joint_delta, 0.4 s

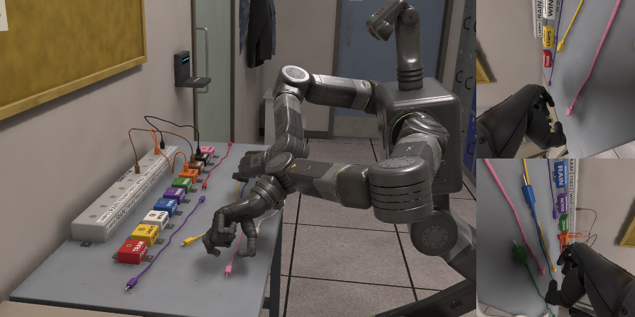R joints 111 -15 -110 87 -111 116 -99, 449 28 858, -1 -74 -67, 100 -2 0, 20, tips 16 23 107, 17 72 108, 7 43 75, -10 40 66, -22 39 60. L joints 113 77 -116 129 27 -89 42, 452 458 858, 0 74 -67, -100 -1 0, 20, tips 17 -22 106, 17 -71 108, 7 -44 74, -10 -40 66, -21 -39 59. Torso joints 182. Base. Camera 296 1335 1376, 14 -94 -32, -99 -15 1

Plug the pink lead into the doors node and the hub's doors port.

R458502485499464497510491t501505500i501492500m500500500r500500500l500500500 L460491481489459524534491t501495500i500508500m500500499r500500500l500500500 B500500500
